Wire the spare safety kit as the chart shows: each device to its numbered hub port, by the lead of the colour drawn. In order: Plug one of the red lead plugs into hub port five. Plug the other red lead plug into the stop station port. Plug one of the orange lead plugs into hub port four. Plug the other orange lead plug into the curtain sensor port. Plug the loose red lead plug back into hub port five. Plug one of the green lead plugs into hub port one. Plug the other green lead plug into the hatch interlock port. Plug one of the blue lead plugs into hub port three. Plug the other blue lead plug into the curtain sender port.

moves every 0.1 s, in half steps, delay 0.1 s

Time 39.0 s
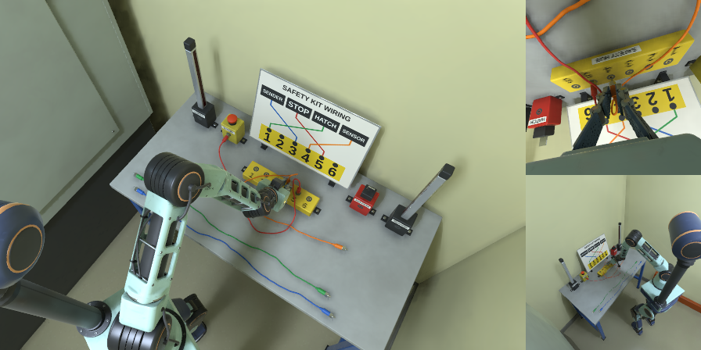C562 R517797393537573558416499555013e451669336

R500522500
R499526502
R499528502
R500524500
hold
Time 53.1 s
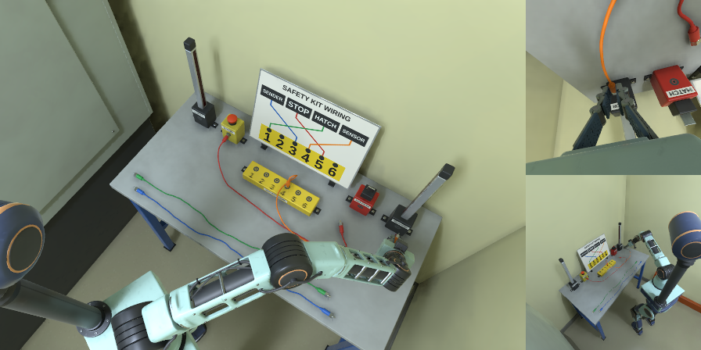C562 R604800344536576554416500555013e507696301

R504502521
R511500516
R511500516
R511500516
R512500518
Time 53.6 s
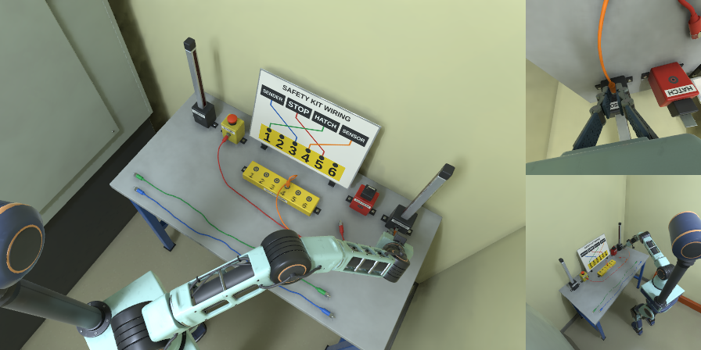C562 R606800348535576554416500555013e507699304

R513500521
R514500524
hold
hold
hold
R504500506
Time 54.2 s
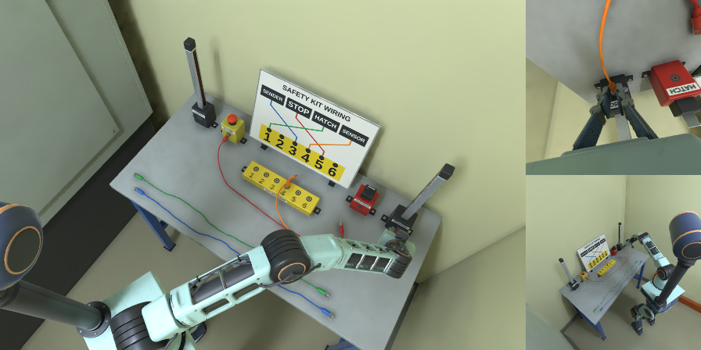C562 R607800349535577553416500555013e507702305

R496500498
R497500497
R496498498
hold
hold
